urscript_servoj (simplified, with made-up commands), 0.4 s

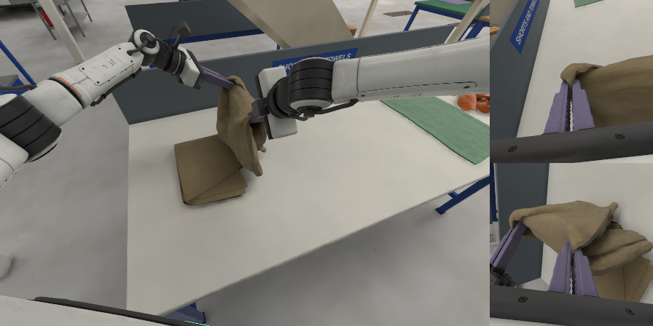R joints 109 17 -113 99 -120 45 162, 589 55 1043, 63 37 -69, -60 -33 -73, 4. L joints 79 31 -70 48 -68 50 -57, 754 161 1044, 53 -64 -56, -81 -57 -13, 5. Torso joints 395. Base. Head 9 49. Camera 147 12 1361, 65 10 -75, 15 -99 0
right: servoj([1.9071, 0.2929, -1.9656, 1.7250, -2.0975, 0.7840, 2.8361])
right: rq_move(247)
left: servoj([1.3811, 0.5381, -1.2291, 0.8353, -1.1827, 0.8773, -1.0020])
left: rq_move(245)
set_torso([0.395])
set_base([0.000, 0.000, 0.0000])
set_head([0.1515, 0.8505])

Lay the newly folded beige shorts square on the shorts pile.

right: servoj([1.6646, 0.2411, -1.7890, 1.7117, -2.2631, 0.9459, 2.8286])
right: rq_move(255)
left: servoj([1.3253, 0.6298, -1.2397, 0.8957, -1.1839, 0.8838, -1.0278])
left: rq_move(255)
